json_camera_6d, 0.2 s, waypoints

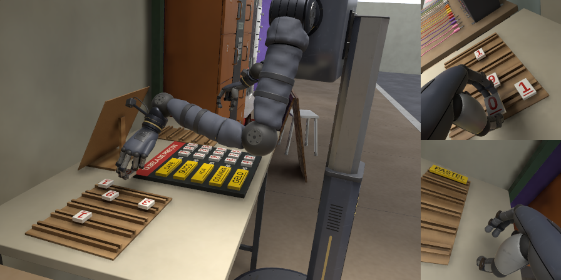R 71 -155 1626, -25 95 17, -84 -30 45, 43, tips 15 18 125, 24 75 126, 6 76 125, -10 40 66, -22 39 59. L -240 92 1020, -26 89 38, 37 -27 89, 34, tips 15 -23 124, 23 -71 126, 7 -71 125, -10 -40 63, -21 -39 57. Base. Camera 1344, 6 -95 -32
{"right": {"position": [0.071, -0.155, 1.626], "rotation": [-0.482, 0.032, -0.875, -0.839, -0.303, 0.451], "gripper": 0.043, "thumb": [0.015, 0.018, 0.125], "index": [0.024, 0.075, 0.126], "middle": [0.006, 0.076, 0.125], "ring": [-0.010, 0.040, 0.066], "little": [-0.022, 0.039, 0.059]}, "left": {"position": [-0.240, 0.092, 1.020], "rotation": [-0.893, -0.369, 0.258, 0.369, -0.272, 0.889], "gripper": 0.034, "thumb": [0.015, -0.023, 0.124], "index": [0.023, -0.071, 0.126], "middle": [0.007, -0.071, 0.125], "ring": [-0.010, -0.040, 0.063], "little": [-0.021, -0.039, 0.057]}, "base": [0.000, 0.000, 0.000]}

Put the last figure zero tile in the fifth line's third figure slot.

{"right": {"position": [0.072, -0.156, 1.626], "rotation": [-0.482, 0.032, -0.875, -0.839, -0.304, 0.451], "gripper": 0.043, "thumb": [0.015, 0.018, 0.125], "index": [0.024, 0.075, 0.126], "middle": [0.006, 0.076, 0.125], "ring": [-0.010, 0.040, 0.066], "little": [-0.021, 0.039, 0.060]}, "left": {"position": [-0.201, 0.074, 1.045], "rotation": [-0.833, -0.405, 0.377, 0.496, -0.246, 0.833], "gripper": 0.019, "thumb": [0.016, -0.031, 0.123], "index": [0.023, -0.066, 0.125], "middle": [0.006, -0.068, 0.124], "ring": [-0.010, -0.040, 0.060], "little": [-0.021, -0.039, 0.055]}, "base": [0.000, 0.000, 0.000]}
